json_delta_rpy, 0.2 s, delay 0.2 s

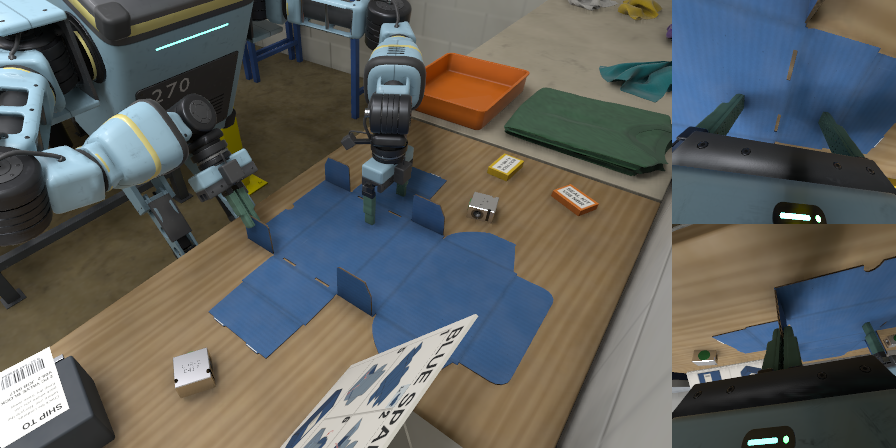R 416 -133 63, 58 -1 -82, 1 100 -1, 3. L 560 108 15, 0 0 -100, 0 100 0, 105. Base. Camera 937 -479 595, -49 55 -68, 77 64 -4

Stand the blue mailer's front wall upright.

{"right": {"position": {"x": 6.5, "y": 0.0, "z": 4.5}, "rotation": {"roll": 0.2, "pitch": 5.2, "yaw": 0.2}, "grip": 0.00}, "left": {"grip": 0.96}}
